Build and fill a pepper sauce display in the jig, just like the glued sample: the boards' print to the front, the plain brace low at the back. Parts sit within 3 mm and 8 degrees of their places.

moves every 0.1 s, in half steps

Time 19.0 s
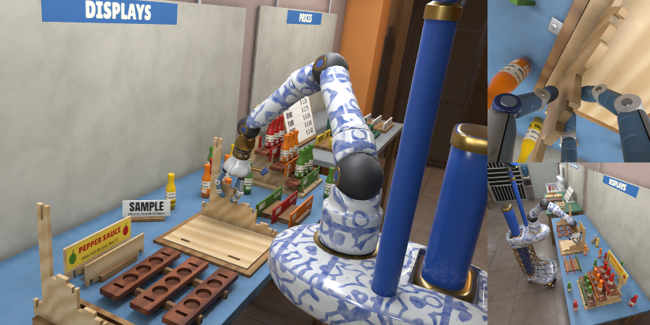C519 R500654605483598512453502412029t500477647i519512646m481512646e561538563

R503454497
R507438495
R507440495
R502454491
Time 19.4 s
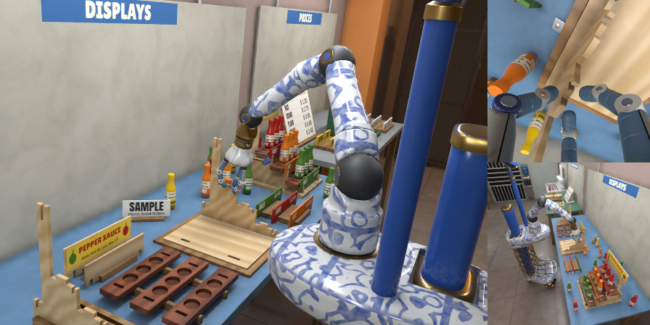C519 R501643605483598512453503412030t500477647i520512646m481512646e565533559

R494468482
R484476459
R475478436
R465478413
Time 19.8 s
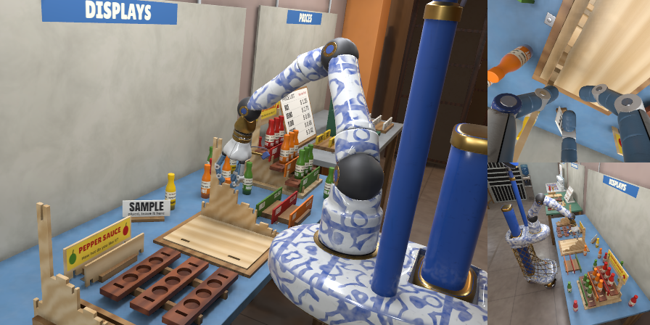C519 R499637597483598512453503412030t500477647i520512646m481512646e564527553

R460476400
R459476395
R459478395
R456478395497498500500
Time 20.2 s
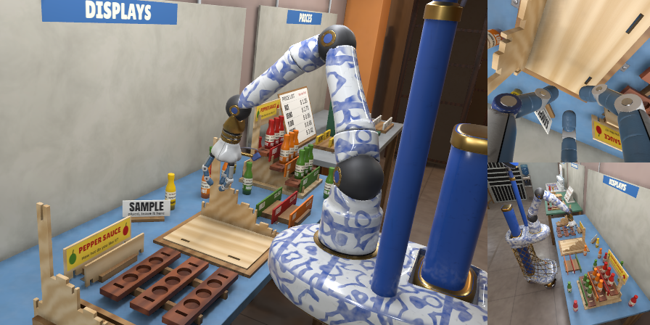C519 R490632576483598512453503412030t500477647i520512646m481512646e558519542

R456480395
R456480395
R459480395
R459480395
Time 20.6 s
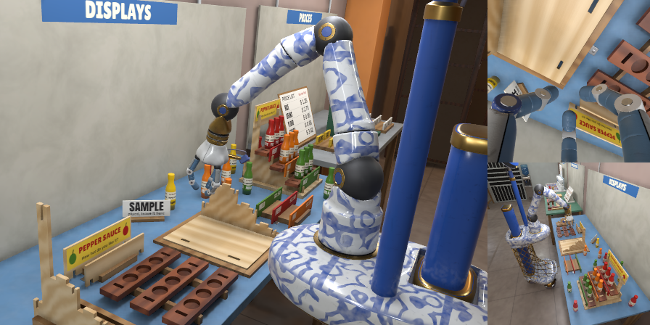C519 R481628554483598512453502412030t500477647i520512646m481512646e553515531

R456482395t500499500
R456482395e477494471
R456482395
R456482395
